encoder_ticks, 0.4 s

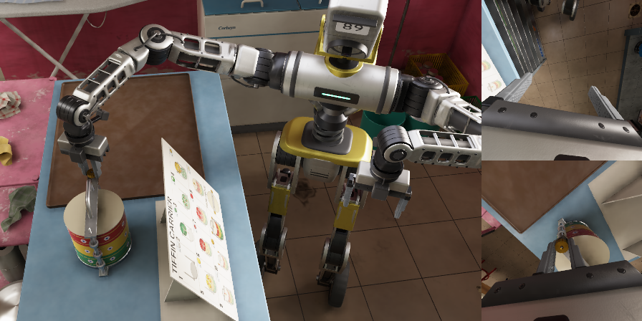R joints -42 114 27 63 -66 84 165, 423 -579 211, 0 1 -100, -1 100 1, 24. L joints 107 41 -87 113 -73 98 -107, 378 137 265, 0 0 -100, 0 100 0, 110. Torso joints 467. Base. Camera 1174 2 1189, -67 -16 -73, -26 96 3
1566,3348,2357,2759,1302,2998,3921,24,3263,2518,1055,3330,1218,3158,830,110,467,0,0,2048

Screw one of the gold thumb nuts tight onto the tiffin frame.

1570,3345,2354,2768,1297,2995,3927,35,3263,2518,1055,3330,1218,3159,830,110,467,0,0,2048
